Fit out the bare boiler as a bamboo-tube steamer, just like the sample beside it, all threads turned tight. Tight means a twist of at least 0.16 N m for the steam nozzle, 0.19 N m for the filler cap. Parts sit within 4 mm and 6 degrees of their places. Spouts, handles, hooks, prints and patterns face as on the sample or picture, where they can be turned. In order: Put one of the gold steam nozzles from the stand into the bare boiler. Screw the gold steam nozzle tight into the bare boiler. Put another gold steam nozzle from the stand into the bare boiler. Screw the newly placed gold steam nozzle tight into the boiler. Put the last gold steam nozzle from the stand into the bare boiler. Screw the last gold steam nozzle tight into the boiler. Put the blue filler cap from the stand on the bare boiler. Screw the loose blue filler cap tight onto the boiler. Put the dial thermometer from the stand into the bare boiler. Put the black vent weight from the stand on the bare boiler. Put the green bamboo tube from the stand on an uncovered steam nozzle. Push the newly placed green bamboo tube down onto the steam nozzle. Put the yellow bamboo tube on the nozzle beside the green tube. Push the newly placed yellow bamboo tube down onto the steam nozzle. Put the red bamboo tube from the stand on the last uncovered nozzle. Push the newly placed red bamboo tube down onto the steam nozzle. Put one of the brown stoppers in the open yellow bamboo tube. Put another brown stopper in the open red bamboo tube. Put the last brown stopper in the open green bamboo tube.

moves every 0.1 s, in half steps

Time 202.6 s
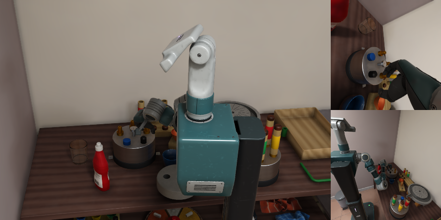C531 R485750626530589535424500565041t515519624i524575625m506575626r490541566l479539560e563738575

R522498549481530517500
R522500551483530517500e482508505
R522500551483530519500
R522500551483530521500
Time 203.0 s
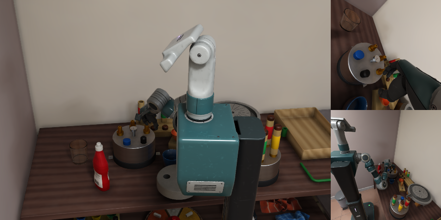C531 R489751636524596517439501579041t515519624i524575625m506575626r490541566l479539560e559740575

R524500549485530521500
R524500549487530521500
R524500549489530522500
R524502549489530524500
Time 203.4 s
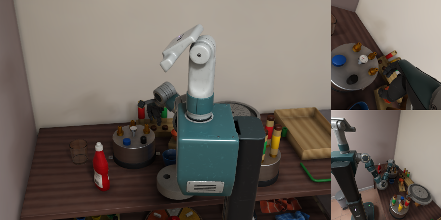C531 R493751646511599504456501590041t515519624i524575625m506575626r490541566l479539560e554743575

R524502547491528524500
R526500547491530524500
R524500547493530526500
R524500547495530526500
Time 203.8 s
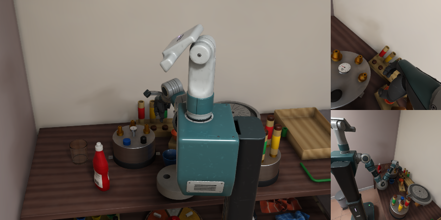C531 R497752656493600497476502597041t515519624i524575625m506575626r490541566l479539560e549744576

R526502547495530526500
R526502547497530526500
R526502545499530526500
R524502545501530526500
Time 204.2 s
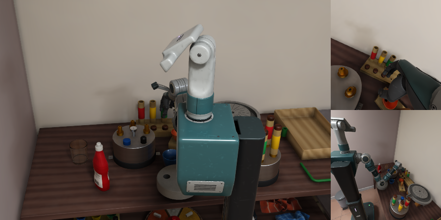C531 R502752665475597497496502600041t515519624i524575625m506575626r490541566l479539560e544746576

R524502543501530526500
R524502543501530524500
R524502543503530524500
R524502543505530524500
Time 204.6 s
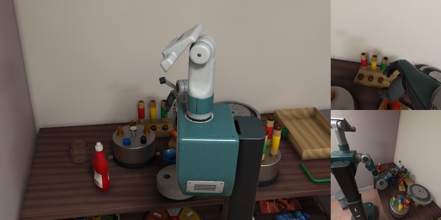C531 R506753675458591505517502599041t515519624i524575625m506575626r490541566l479539560e538747576

R524504543507530526500
R524504541509530526500
R524504541509530524500
R522504541509532522500
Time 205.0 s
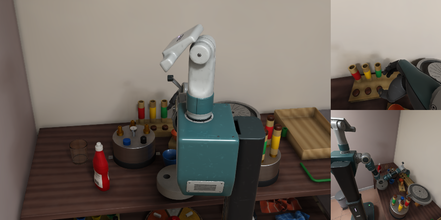C531 R510754685446582519536502593041t515519624i524575625m506575626r490541566l479539560e532748576

R522504541511532523500
R520506541513530523500
R516510541515530523500
R504514540515530523500
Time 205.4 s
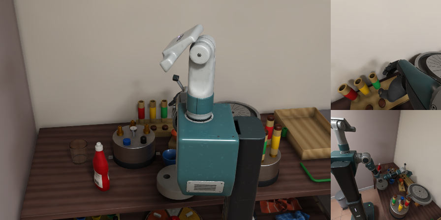C531 R513755694440570538555502583041t515519624i524575625m506575626r490541566l479539560e525748576

R492520534513526519500
R483524527511520513500
R483520517508512506500
hold
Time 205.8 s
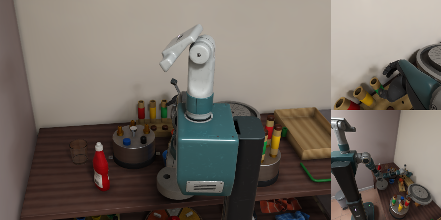C531 R510759700440562550565502576041t515519624i524575625m506575626r490541566l479539560e516748576

hold
hold
hold
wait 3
R504498496
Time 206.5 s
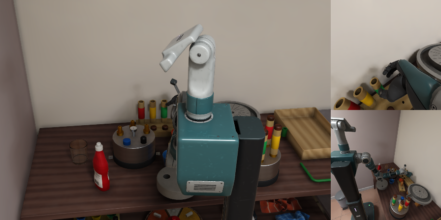C531 R510759700440562550565501576041t515519624i524575625m506575626r490541566l479539560e516748576

hold
hold
R500500498
hold
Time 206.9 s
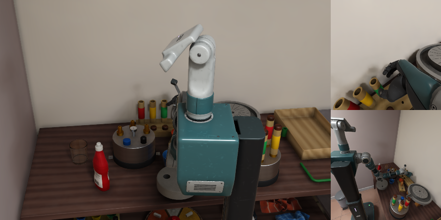C531 R511759700440562550565501576041t515519624i524575625m506575626r490541566l479539560e516748576

hold
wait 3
R488508507
R475520519
R467530526
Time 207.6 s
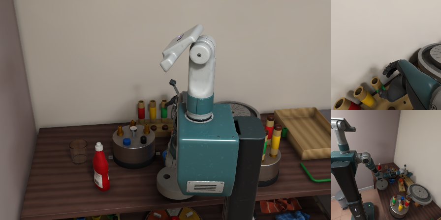C531 R508761702440562550565502576041t515519624i524575625m506575626r490541566l479539560e515747577

R467530526
R473526521
R481518513500502500500t500503500i500497500m500497500
R492508506t500505500i500495500m500494500
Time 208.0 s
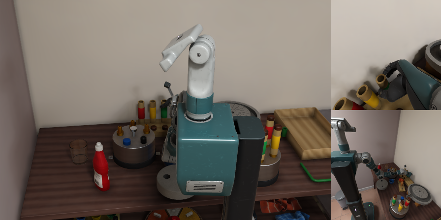C531 R503767707440562550565502576040t515520624i524574625m506574626r490541566l479539560e512745581

R496502500i500495500
R500498498500502500500t500504500i500495500m500494500
Rt500504500i500495500m500494500
Rt500501500i500495500m500499500
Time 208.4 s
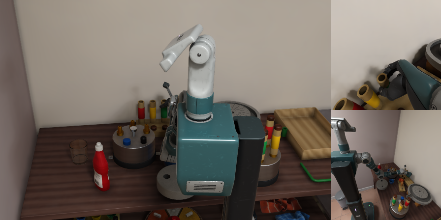C531 R502767707440562551566502575029t515524624i524568625m506568626r490541566l479539560e511745581

Rt500499500i500495500
Rt500506499i500498499m500496498
Rt501518496i499494498m500490497r500500498l500500498
Rt502528491i498489496m499486495r500500497l501500497
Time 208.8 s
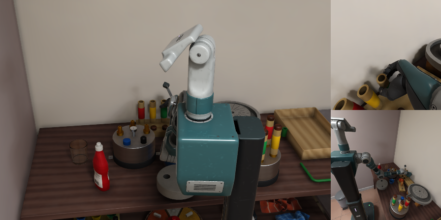C531 R502767707440562551566502575027t515524624i524566625m507566625r490541566l478539559e511745581

Rt503529490i498487496m499486495
Ri498486496m499485494r500500497l501501497
Rr500500497
Rl500500498
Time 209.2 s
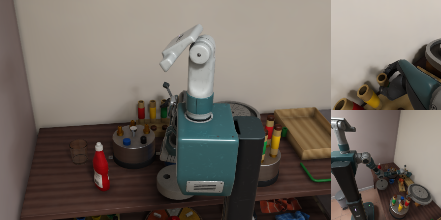C531 R502767707440562551566502575025t515526624i524566625m506566625r490541561l479540555e511745581

Rr500500497l500500498
hold
R502488498r500501497l500501498
R502470496
R500448494500498500500e506496508
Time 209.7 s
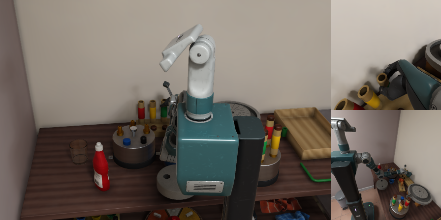C531 R502765707440562551566502575025t515526624i524566625m506566625r490541558l479541553e510745581

R497432486500496500500r499501498l500501498
R490428465500488500500
R481434437500478500500
R474444417502468500500
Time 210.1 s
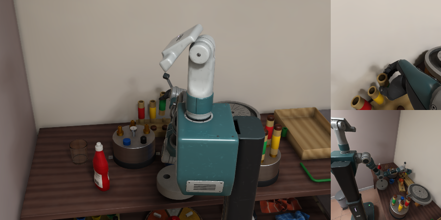C531 R500752701437563546560502580025t516526624i524566625m506566625r490542556l478542551e512746579

R470446409502466500500
R470448409500464500500
R468448408500464500500
R468448408500464500500
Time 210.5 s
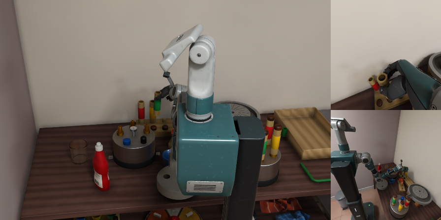C531 R494742682428563530540501592025t516526624i524566625m506565625r490542556l478542551e519750571

R466446406500464500500
R466448406500464500500
R468448408500464500500
R468456412500466500500
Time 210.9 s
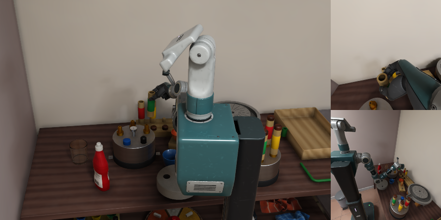C531 R487731663423563513517501599025t516526624i524566625m506565625r490542556l478542551e525752567

R472472419500468500500
R477496439500476500500
R490520465
R497526488498496500500
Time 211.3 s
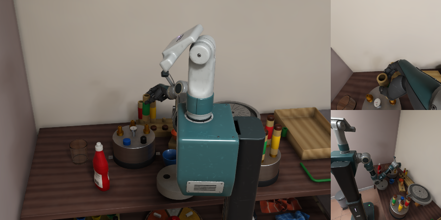C531 R483729651422563501501500600025t516526624i524566625m506565625r490542556l478542551e527753563

hold
R500504498500498500500t501527490i498485495r500501500
R500500498
hold
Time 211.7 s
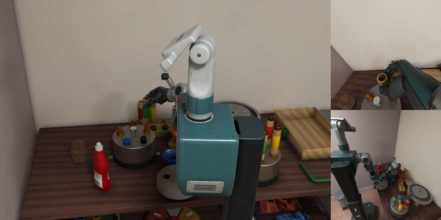C531 R483732651422563500500501600025t515526624i524566625m506566625r490543556l478542551e528754562

hold
hold
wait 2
R500506498500500494500t504533487i497483494m499483493
R498514498498500490500t504535486i497482494m499482492
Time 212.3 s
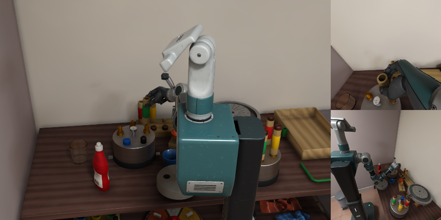C531 R482732651423564500500501600025t515526624i524566625m506565625r490543556l478542551e528754562

R498518498498500490500
R500518498
R502518498
R500518498
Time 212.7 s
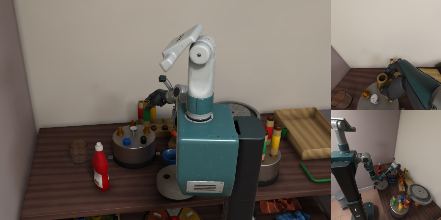C531 R482736651426567499500502600024t515526624i523565625m505565625r490543556l478542551e529754561

R500518496
R500520496
R502520496
R500518498
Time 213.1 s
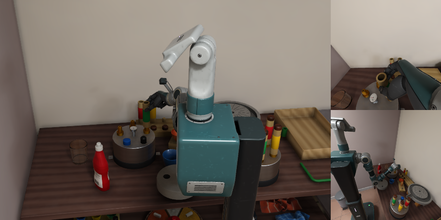C531 R483738650426567500500501600024t516526624i524566625m505565625r490543556l478542551e529754559

hold
hold
hold
R502504498
R504500498498500498500t501527491i498485495m500487495
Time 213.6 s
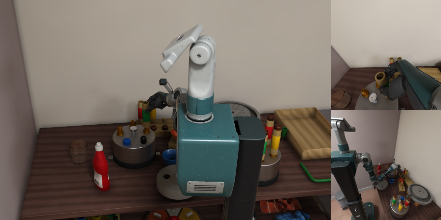C531 R483739651426567499500501600024t516527624i524566625m505564625r490543556l478542551e529754559

R504500498498502498500t500509498i499495499m500496499
Rt500499500i500501500m500501500
Rt500499500m500502500
R500498498500500498500t500499500i500502500m500503500
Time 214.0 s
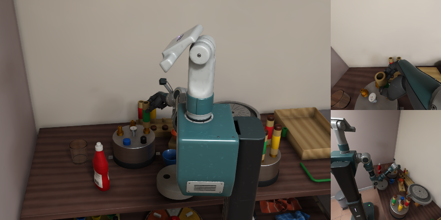C531 R483739651426568500501502600028t516524624i524568626m505566625r490543556l478542551e529754559

R498482498501500488500t500498500i500502500m500503500
R496464496501500478500t500495500i500505500m500506500r500499501l500499501
R496450498501498470500t500494500i500505500m500506500r500499504
R494446498500498466500t500496500m501505500l501498505
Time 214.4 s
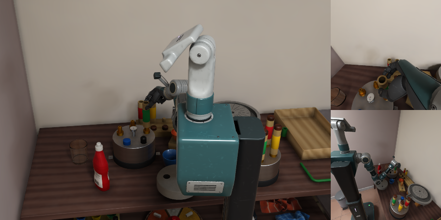C531 R483732651438578500501501600039t515519624i524573626m505572625r490542558l478541552e531752566

R496456498499492468500t500499500r500499507l501499504
R496468498499486472500t500504500i500496500m501497500r500499507l501499507
R496482500499480476500t500506500i500494500m500495500
R496488502501476478500i500494500
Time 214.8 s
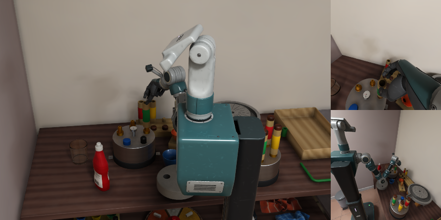C531 R483727651454589494491502600032t516523624i524569626m506570625r490541566l479539559e534746580

R498494502501472480500t499504500i500494500m500495500
R498494502503470480500t499504500i500494500m500495500
R498492500505472480500i500493499m500495500
R496492500505472480500t500504500i500493499m500495500
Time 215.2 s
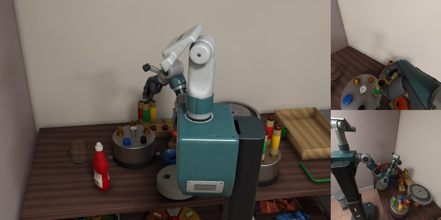C531 R483726651469594488472503596021t515527624i524561625m506564625r490541566l479539559e538741587

R496492500507472480500t500504500i500494500m500495500
R496492500507472480500t500504500i500496500m500495500
R498494498509472480500t500504500i500495500m500495500
R498494498511472480500t500505500i500495500m500495500
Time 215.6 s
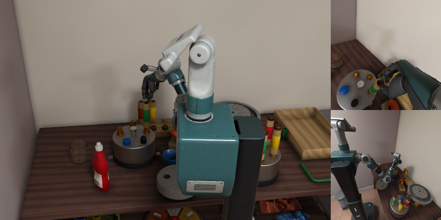C531 R483725652485598489454503589010t515532624i524555625m506558625r490541566l479539559e541736593

R498494498513472483500t500505500i500495500m500495500
R498492498513472483500t500505500i500496500m500495500
R498494498513474485500t500505500m500495500
R498494498513476487500t500505500
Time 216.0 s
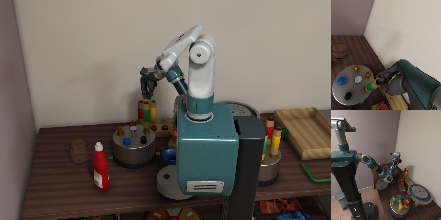C531 R484724652498600496438502579000t515538624i524551626m506552625r490541566l479539559e544732596

R498496498508484490500t500505500
hold
R500500498500500500500t501509497i498495498m500495498r500500499l500500499
Rt502521491i497490495m499490494r500500497l500500498
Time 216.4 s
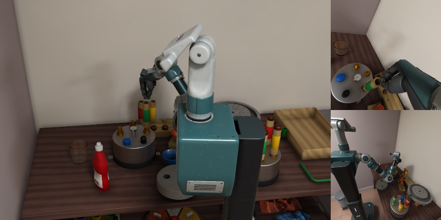C531 R484724652501600498434502575000t515542624i524550625m507550625r490541566l479539559e545730597

Rt503523489i496488495m499488493l501500497
Rt502514494i498493497m499493496r500500497
R496504494t501504498i499497499m501498499r500500497l501501497
R490514490t500499500i500499499m502502501r500500497
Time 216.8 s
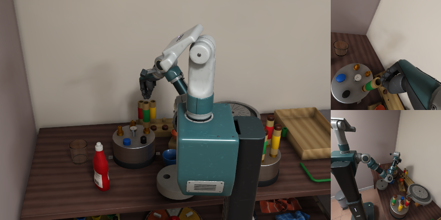C531 R483725652500600498435502576000t516543623i524550625m506548624r490541562l479540555e545731597

R489520487i500499500r500500497l500500498
R490520492r500501498l500501498
R496520496t499501499l500500499
R500520498i499498499r500501500l500500501
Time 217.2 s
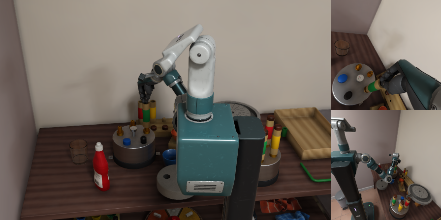C531 R481728651500600499435501576000t515542623i524550626m505549624r490541559l479540553e546733595

R502524496
R504534496
R504544498
R504548500m500501501
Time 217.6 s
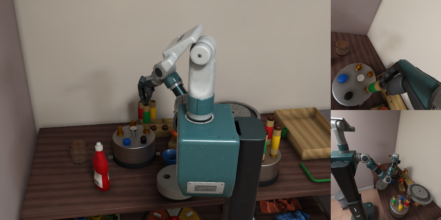C531 R481731651499600499434500576000t515541623i523548624m505548624r490542560l479540555e546734593

R504550498t500502500i501502501
R504548496
R504542496t500502499
Ri501503501
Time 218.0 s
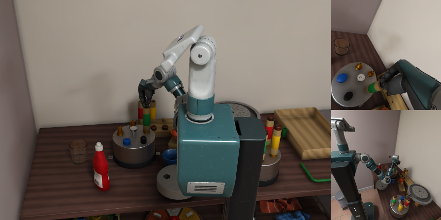C531 R481734651498600500435499576000t515540624i523547624m505548624r490542560l479540555e547735591

hold
Rt500502499
hold
Rm500502501
Ri501504501
Rt499502499
Rt499501499
R504532494
